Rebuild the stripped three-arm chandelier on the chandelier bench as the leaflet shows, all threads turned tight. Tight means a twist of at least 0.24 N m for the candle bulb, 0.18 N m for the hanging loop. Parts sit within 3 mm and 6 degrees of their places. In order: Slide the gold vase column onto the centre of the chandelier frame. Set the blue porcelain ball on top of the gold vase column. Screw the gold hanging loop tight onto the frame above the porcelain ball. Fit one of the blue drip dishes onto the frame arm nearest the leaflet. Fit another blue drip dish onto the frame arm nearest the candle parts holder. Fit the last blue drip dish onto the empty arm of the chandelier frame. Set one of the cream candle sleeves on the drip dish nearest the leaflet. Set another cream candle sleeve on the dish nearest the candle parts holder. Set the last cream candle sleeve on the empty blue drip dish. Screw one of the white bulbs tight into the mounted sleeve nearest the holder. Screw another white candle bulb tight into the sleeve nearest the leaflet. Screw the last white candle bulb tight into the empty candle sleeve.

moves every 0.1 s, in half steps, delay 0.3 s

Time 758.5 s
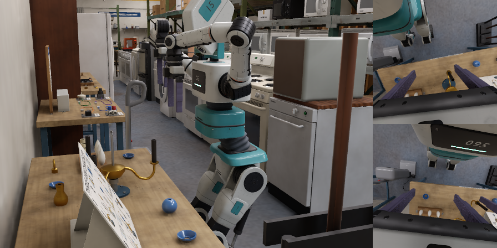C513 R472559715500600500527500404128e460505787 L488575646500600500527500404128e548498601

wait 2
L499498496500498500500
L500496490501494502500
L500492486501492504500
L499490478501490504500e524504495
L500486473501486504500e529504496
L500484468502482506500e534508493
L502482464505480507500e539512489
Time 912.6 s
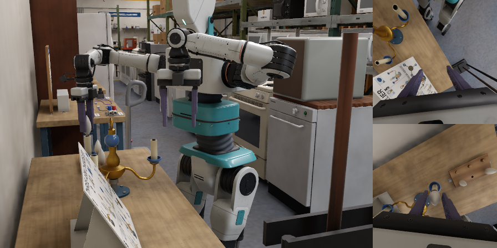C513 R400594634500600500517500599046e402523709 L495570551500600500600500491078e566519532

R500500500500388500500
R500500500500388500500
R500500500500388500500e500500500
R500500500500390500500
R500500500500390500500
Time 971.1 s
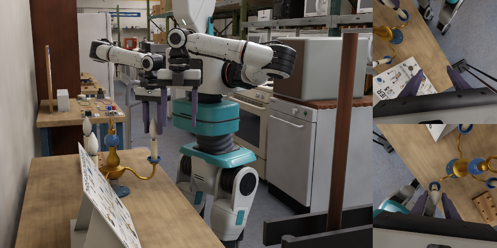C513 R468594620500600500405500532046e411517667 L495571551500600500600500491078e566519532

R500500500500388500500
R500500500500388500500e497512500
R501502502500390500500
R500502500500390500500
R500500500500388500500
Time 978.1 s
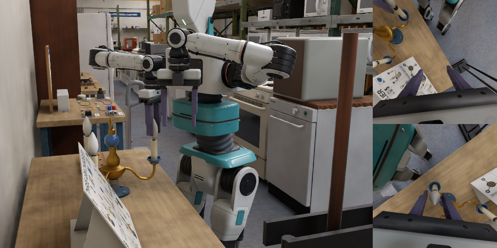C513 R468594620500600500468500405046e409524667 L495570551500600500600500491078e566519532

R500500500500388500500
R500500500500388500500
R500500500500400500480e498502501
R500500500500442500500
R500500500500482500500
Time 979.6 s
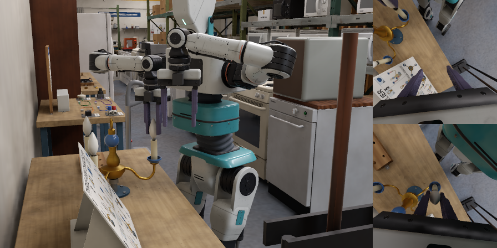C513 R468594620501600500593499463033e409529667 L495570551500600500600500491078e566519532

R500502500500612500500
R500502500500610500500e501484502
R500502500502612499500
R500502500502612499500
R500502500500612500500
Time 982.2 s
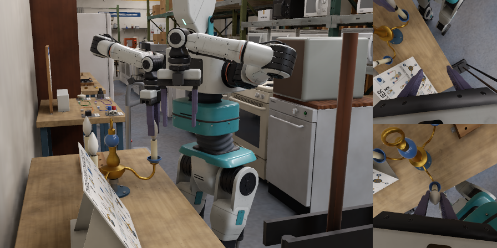C513 R468594620500600500535500594033e412512668 L495570551500600500600500491078e566519532

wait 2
R501500502500500500500
hold
R500500500500488500500
R499500498500448500500
R500500500500408500500
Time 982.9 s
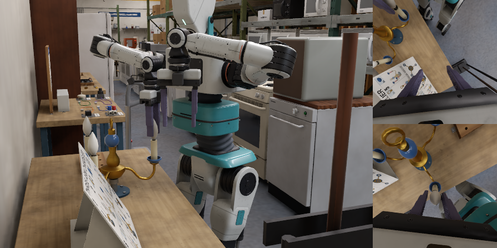C513 R468595620500600500535500594046e412512668 L495571551500600500600500491078e566519532

R500500500500392500500
R498500501500388500500e496514501
R500500500500388500500
R500500500498388501500
R500500500499388498500
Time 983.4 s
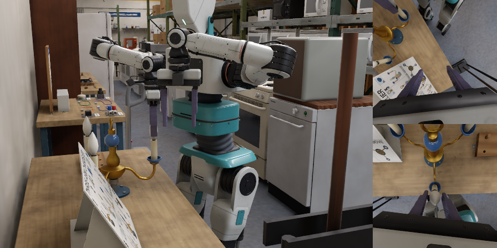C513 R468595620500600500476500597046e411515667 L495570551500600500600500491078e566519532

R500500500500390500500
R500500500500390500500
R500500500500388500500e497506502
R500500500500388500500
R500500500500388500500
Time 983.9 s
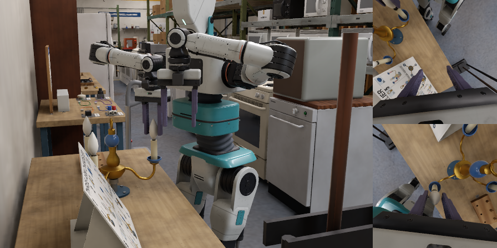C513 R468595620500600500403500526046e410520667 L495570551500600500600500491078e566519532

R500500500499390498500
R500500500500390500500
R500500500500388500500
R502500499500388500500
R500500500500390500500e500506497
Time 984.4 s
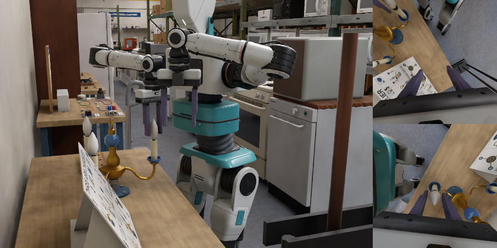C513 R468594620500600500431500427046e409523667 L495570551500600500600500491078e566519532

R500500500500388500500
R500500500500388500500
R500500500500390500500
R500502500500390500500
R500500500500400500474
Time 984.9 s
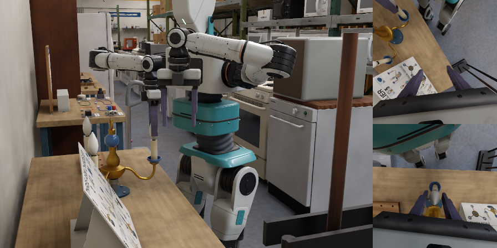C513 R468594620500600500531500405046e409526667 L495570551500600500600500491078e566519532

R500500500500440500500
R500500500500480500500
hold
hold
R500500500
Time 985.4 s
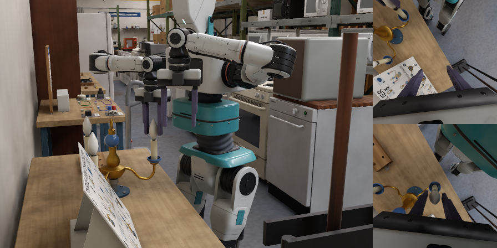C513 R468594620500600500594500465046e409529666 L495570551500600500600500491078e566519532

R500500500500512500490
R500500500500552500500
R500500500500592500500e501486502
R500500500500608500500
R500500500500612500500
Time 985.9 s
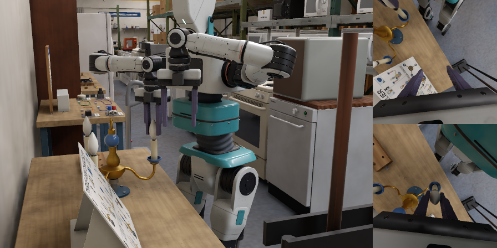C513 R468595620501600500591500457033e409530666 L495570551500600500600500491078e566519532

R500500500500612500500
R500500500500612500500
R500500500500612500500e501484502
R500500500500612500500
R500500500502612499500
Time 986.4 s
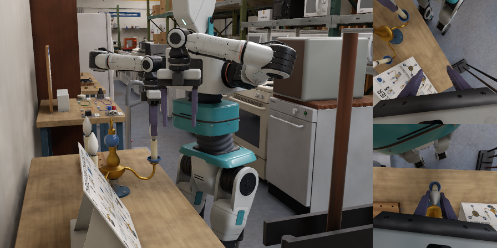C513 R468595620500600500509500400033e409527667 L495570551500600500600500491078e566519532

R500500500502610499500
R500500500502610499500
R500500500502612499500e504482499
R499500498502612499500
R499500498502612499500
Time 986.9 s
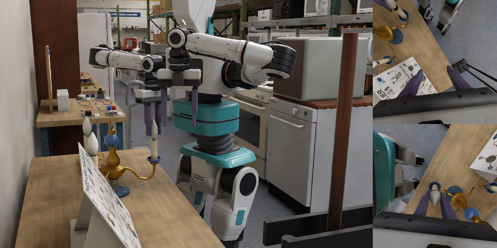C513 R468595620500600500417500444033e409523667 L495570551500600500600500491078e566519532

R499500498500612500500
R499500498499612498500
R499500498499612498500
R499500498500612500500
R499500498500612500500e504480502
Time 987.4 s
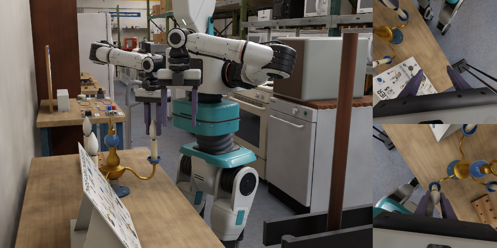C513 R468595620500600500411500546033e410519667 L495570551500600500600500491078e566519532

R499500498500614500500
R500500500500616500490
R500500500500606500490
R502500499499564498490
R500500500500524500490
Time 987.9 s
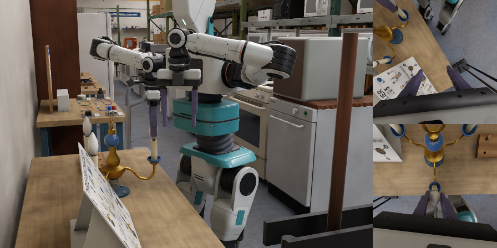C513 R468595620500600500496500600034e411515667 L495571551500600500600500491078e566519532

R500498500500506500490
R500498500500504500500
hold
hold
hold
hold
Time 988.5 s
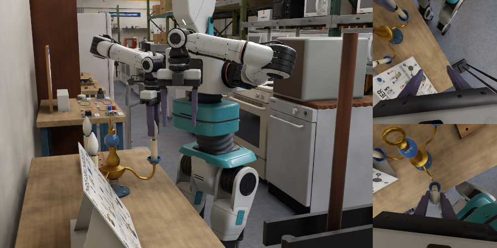C513 R468595620500600500533500594033e412513668 L495570551500600500600500491078e566519532

hold
hold
hold
hold
R500498500500504500513
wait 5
R500500500
hold
hold
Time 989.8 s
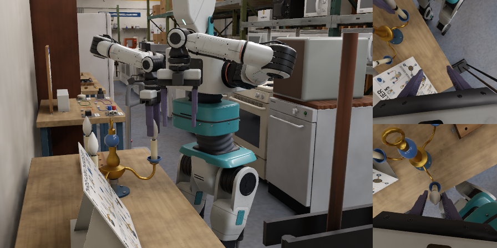C513 R468595620500600500534500594046e412513668 L495570551500600500600500491078e566519532

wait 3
R500502500
hold
hold
R500496500
R500474500
R500446500
R498420501
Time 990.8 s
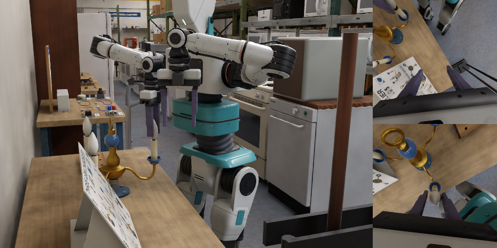C513 R468595620500600500535500594046e412513668 L495571551500600500600500491078e566519532

R495408503
R482426516
R462454532
R435478554
R415492573
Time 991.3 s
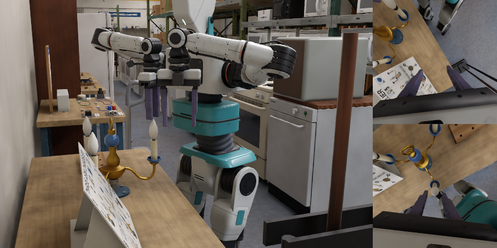C513 R467576621500600499535500594046e413505672 L495570551500600500600500491078e566519532

R406500582e471528629
R404500583e485532631
R403498581e497538627
R403498581e508540622
R403498581
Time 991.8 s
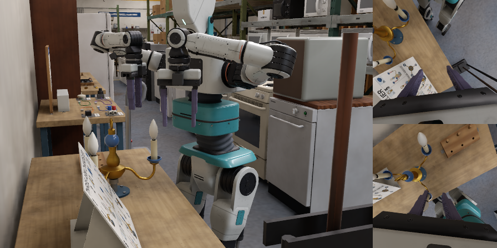C513 R447572638501600499535500594046e406508698 L495570551500600500600500491078e566519532

R405500580
R413500574
R425498563
R445498544
R466500524
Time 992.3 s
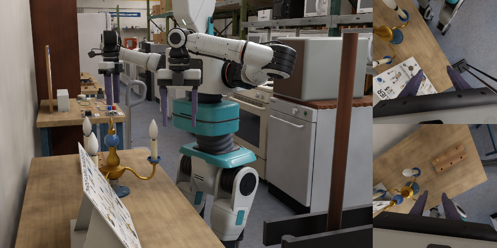C513 R421571661501600499535500594046e409520731 L495570551500600500600500491078e566519532

R484500512
hold
hold
hold
hold
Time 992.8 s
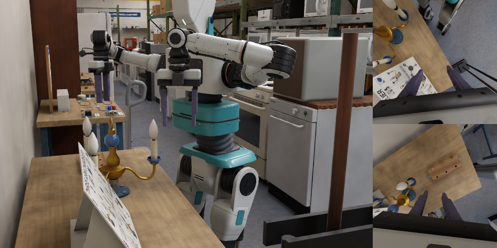C513 R410571670501600500534500594046e414525742 L495571551500600500600500491078e566519532

hold
hold
hold
hold
hold
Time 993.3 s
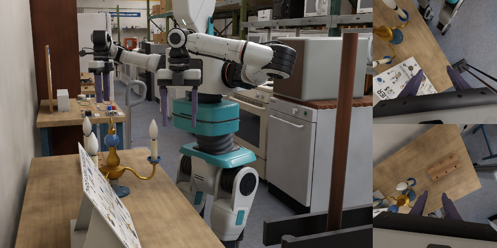C513 R410571670500600500535500594046e413525741 L495570551500600500600500491078e566519532

hold
hold
hold
hold
hold
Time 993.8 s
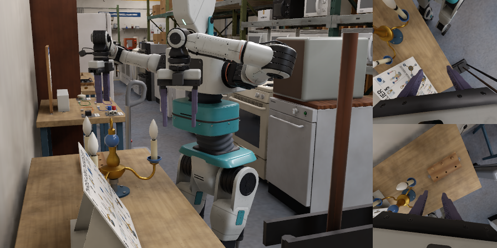C513 R410571670500600500535500594046e413525741 L495570551500600500600500491078e566519532

done
